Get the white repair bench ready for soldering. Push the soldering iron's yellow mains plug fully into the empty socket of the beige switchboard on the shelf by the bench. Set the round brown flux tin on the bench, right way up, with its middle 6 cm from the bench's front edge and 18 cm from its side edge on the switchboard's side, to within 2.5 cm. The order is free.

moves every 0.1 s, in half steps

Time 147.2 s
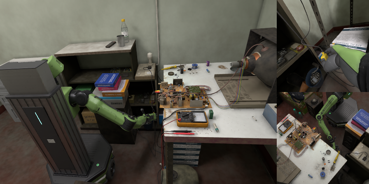C532 R500765557473562573596512526031t523564610i521617619m503602626r490540566e463693460

R500450500e502450499
R500450500e502452499
R500452500e500454500
R499454498e500454500
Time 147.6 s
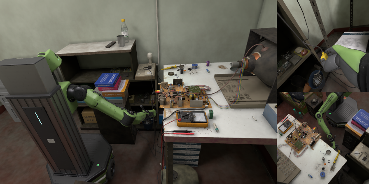C532 R500756557472562573596512526031t523564610i521617619m503602626r490540566e463683460

R499454498e500454500
R500452500e502452499
R500454500e500454500
R500458500e496460501
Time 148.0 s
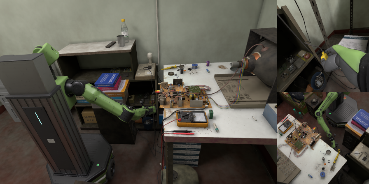C532 R500746557473562573596512526031t523564610i521617619m503602626r490540566e463673460

R497466499e492468501
R500474500e496474501
R500482500e500482500
R500490500e502490499
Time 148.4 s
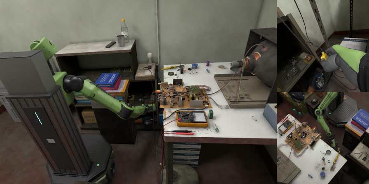C532 R500739557473562573596511526031t523564610i521617619m503602626r490540566e462668460

hold
hold
R501498502
hold
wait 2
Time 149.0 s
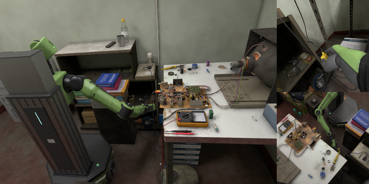C532 R500738557473562573596511526031t523564610i521617619m503602626r490540566e462667460

R490490503499492496500
R480480509498484492500
R470470512494478489500
R465464514493474485500
